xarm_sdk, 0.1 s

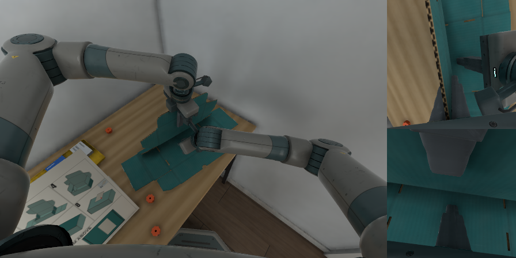R 546 84 819, 45 40 -80, 66 -75 0, 0. L 542 99 958, 15 13 -98, -73 -65 -20, 3. Base. Head 5 53. Camera 127 5 1479, 60 5 -80, 9 -100 0
right.set_servo_cartesian([546.0, 83.5, 819.4, 180.0, -36.7, 41.5])
right.set_gripper_position(0)
left.set_servo_cartesian([541.7, 99.1, 958.0, -168.7, -0.2, -48.5])
left.set_gripper_position(17)
base.move(0.0, 0.0, 0.0)
head.move(5.1, 53.1)

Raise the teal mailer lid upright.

right.set_servo_cartesian([546.0, 83.4, 809.9, 180.0, -35.8, 41.5])
left.set_servo_cartesian([561.8, 116.2, 968.5, -175.7, 0.2, -48.5])
left.set_gripper_position(1)
base.move(0.0, 0.1, 0.0)
